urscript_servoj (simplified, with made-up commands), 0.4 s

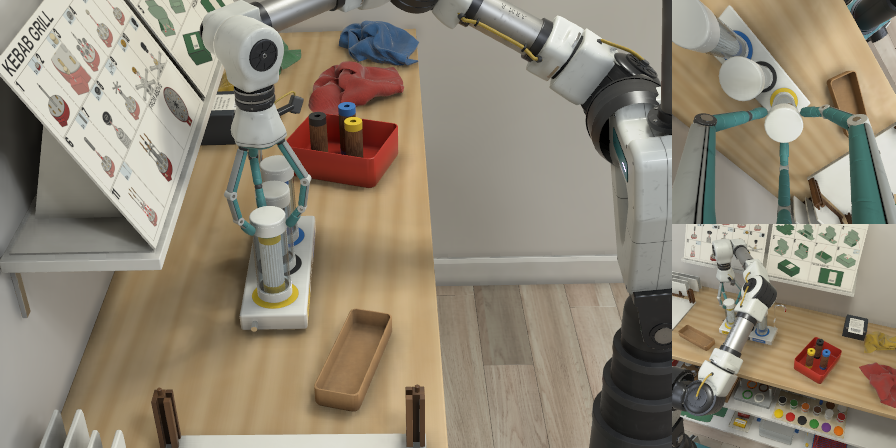R joints 129 13 -122 64 -52 85 110, 630 1 187, 0 0 -100, -35 94 0, 58, tips 0 -36 199, 31 17 199, -31 18 199. Torso joints 270. Base. Camera 401 1331 1042, 8 -84 -54, -100 -6 -5
servoj([2.2472, 0.2216, -2.1264, 1.1199, -0.8997, 1.4904, 1.9260])
rq_move(170)
set_thumb([0.000, -0.036, 0.199])
set_index([0.031, 0.017, 0.199])
set_middle([-0.031, 0.018, 0.199])
set_torso([0.270])
set_base([0.000, 0.000, 0.0000])

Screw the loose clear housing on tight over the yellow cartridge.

servoj([2.1809, 0.2463, -1.9936, 1.1069, -1.0161, 1.5542, 1.0046])
rq_move(167)
set_thumb([0.000, -0.037, 0.199])
set_index([0.032, 0.018, 0.199])
set_middle([-0.032, 0.018, 0.200])
set_base([0.000, 0.000, -0.0001])
